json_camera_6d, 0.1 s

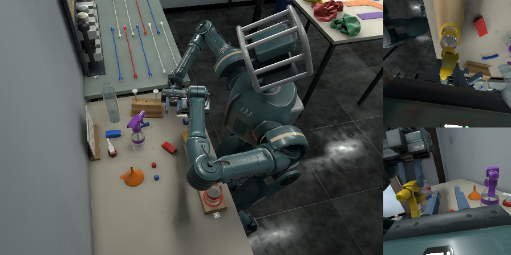R -82 -72 1244, -2 71 -70, -100 -8 -5, 36. L 10 -50 1197, -4 30 95, -100 -3 -4, 28. Base. Camera 1087, 4 -63 -78
{"right": {"position": [-0.082, -0.072, 1.244], "rotation": [0.094, -0.701, -0.707, -0.995, -0.079, -0.053], "gripper": 0.036}, "left": {"position": [0.010, -0.050, 1.197], "rotation": [-0.019, 0.952, -0.305, -0.999, -0.031, -0.035], "gripper": 0.028}, "base": [0.000, 0.000, 0.000]}

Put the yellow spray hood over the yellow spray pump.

{"right": {"position": [-0.082, -0.072, 1.244], "rotation": [0.092, -0.701, -0.707, -0.996, -0.078, -0.052], "gripper": 0.036}, "left": {"position": [0.010, -0.042, 1.210], "rotation": [-0.018, 0.950, -0.312, -0.999, -0.028, -0.030], "gripper": 0.001}, "base": [0.000, 0.000, 0.000]}
